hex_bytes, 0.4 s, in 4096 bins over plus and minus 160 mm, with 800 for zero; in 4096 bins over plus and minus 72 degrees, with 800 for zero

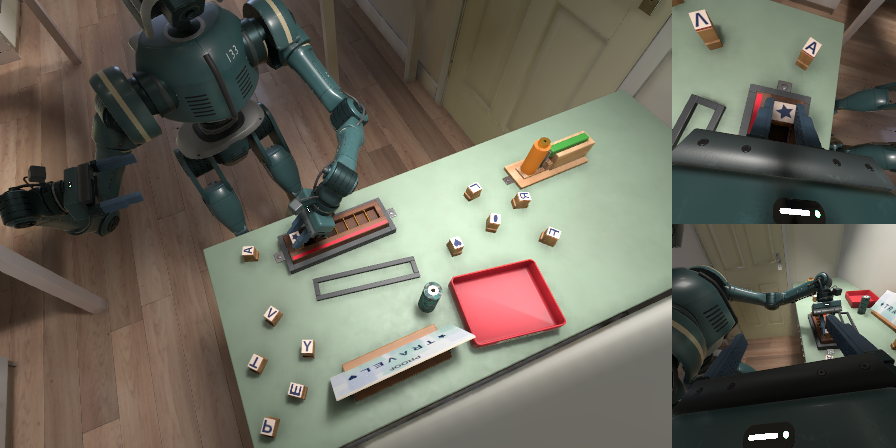R -464 605 470, 91 12 40, 42 -10 -90, 110. L -154 816 428, -58 77 -25, -39 1 92, 29. Base. Camera 884, -6 87 49, 100 7 0

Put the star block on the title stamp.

8008008008008008000007F680080F800800800CAA800800800
